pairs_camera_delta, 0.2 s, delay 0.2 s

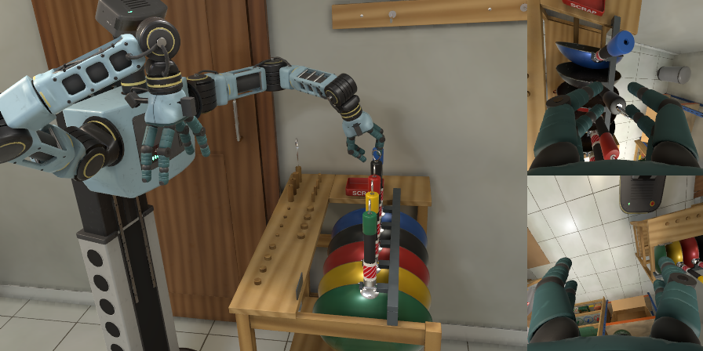R -157 -25 963, 8 91 40, 46 -39 80, 112, tips 19 -66 131, 19 66 131, -19 66 131, -19 -66 131. L 309 -71 1538, 46 73 50, 89 -36 -30, 32, tips 18 24 131, 19 -24 131, -19 -24 131, -19 23 131. Base. Camera 847, -8 -91 -40

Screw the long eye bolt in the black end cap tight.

R: position x=-1 y=+1 z=-1 rotation rx=+0.0 ry=+0.0 rz=-0.1 thumb thumb_x=+0 thumb_y=+0 thumb_z=+0 index index_x=+0 index_y=+0 index_z=+0 middle middle_x=+0 middle_y=+0 middle_z=+0 ring ring_x=+0 ring_y=+0 ring_z=+0 | L: position x=-7 y=+6 z=-12 rotation rx=+0.1 ry=+0.2 rz=+0.1 grip=+1 thumb thumb_x=+0 thumb_y=+0 thumb_z=+0 index index_x=+0 index_y=+0 index_z=+0 middle middle_x=+0 middle_y=+0 middle_z=+0 ring ring_x=+0 ring_y=+3 ring_z=+0 | base forward=+0 left=+0 turn_left=-0.1
